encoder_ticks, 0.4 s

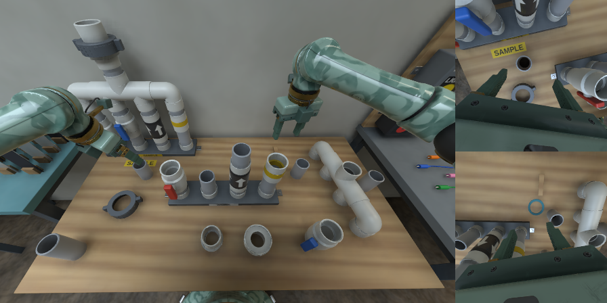R joints 93 36 -76 92 126 -122 82, 552 -184 923, 0 2 -100, 25 -97 -1, 61. L joints 70 68 -58 117 105 -98 50, 494 311 888, 24 -12 -96, -43 -90 1, 94. Torso joints 244. Base. Head 0 50. Camera 184 0 1273, 64 0 -77, 0 -100 0
3109,2457,1187,3092,3477,660,2981,61,2845,2817,1384,3380,3248,928,2621,94,244,0,0,2048,2047,2617

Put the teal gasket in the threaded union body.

3083,2457,1194,3088,3449,672,2948,61,2845,2816,1384,3379,3248,928,2621,94,244,0,0,2048,2047,2617
